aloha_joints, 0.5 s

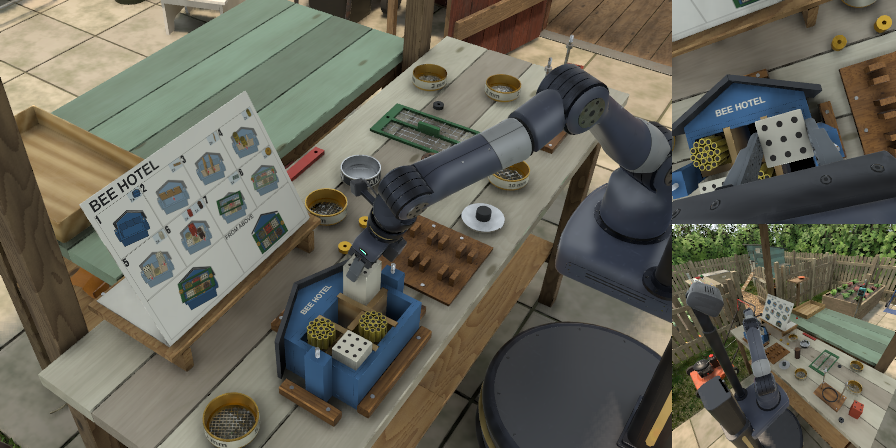R joints -65 56 41 -19 75 68, 400 558 160, 34 0 -94, 0 -100 1, 51. Torso joints 509. Base. Camera -120 1369 1139, 43 -60 -67, -81 -58 0
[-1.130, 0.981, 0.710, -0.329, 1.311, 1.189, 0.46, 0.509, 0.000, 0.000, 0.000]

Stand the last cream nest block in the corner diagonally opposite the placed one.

[-1.129, 1.025, 0.769, -0.340, 1.219, 1.235, 0.41, 0.509, 0.000, 0.000, 0.000]
